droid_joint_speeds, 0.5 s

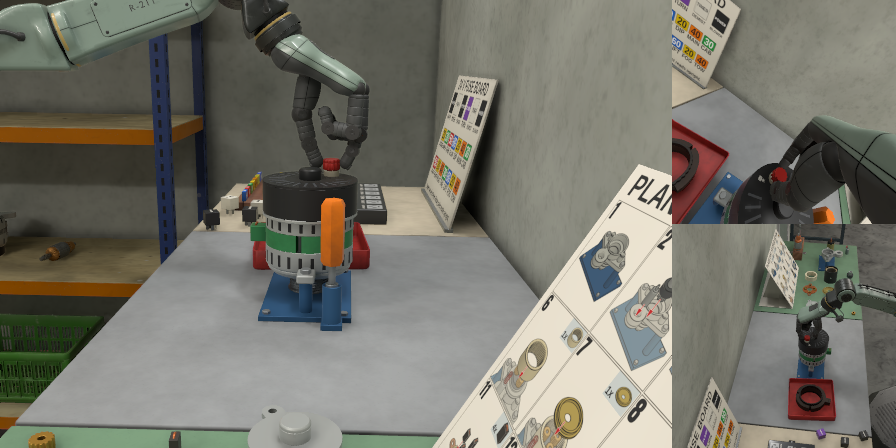R joints 16 13 97 -8 -74 13, 640 -169 197, 0 0 -100, 87 -49 0, 10, tips 19 36 149, 21 77 151, 8 53 90, -13 49 80. Torso joints 817. Base. Camera 238 -950 323, 45 86 -25, 89 -46 2

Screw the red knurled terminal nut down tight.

[-0.13, 0.03, -0.04, -0.37, -0.11, 0.59, 1.00, 0.003, 0.025, -0.009, 0.005, -0.026, -0.010, 0.000, 0.000, -0.009, 0.000, 0.000, -0.009, 0.000, 0.000, 0.000, 0.000]
